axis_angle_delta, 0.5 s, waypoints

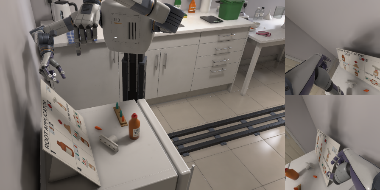R 501 -221 1079, 18 73 -66, 97 -26 -2, 15, tips 15 26 124, 15 68 126, 6 43 74, -10 40 66, -21 39 59. L 625 -17 1314, 0 0 -100, -100 0 0, 72, tips 15 12 123, 15 -105 124, 6 -44 75, -10 -40 69, -22 -39 64. Base. Camera 1333 311 1638, -81 -14 -57, -19 98 3

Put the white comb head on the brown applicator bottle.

right position: 0.0 0.0 0.0; gripper: 1.5; thumb: 0.0 0.0 0.0; index: 0.0 0.0 0.0; middle: 0.0 0.0 0.0; ring: 0.0 0.0 0.0; little: 0.0 0.0 -0.1
left position: 0.0 0.8 -3.3; rotation: 0.08 0.10 0.99 5.0; gripper: 4.5; thumb: 0.0 -1.7 0.1; index: 0.0 2.2 0.1; middle: 0.1 0.0 0.0; ring: 0.0 0.0 -0.3; little: 0.1 0.0 -0.4
base: 0.0 0.0 0.0
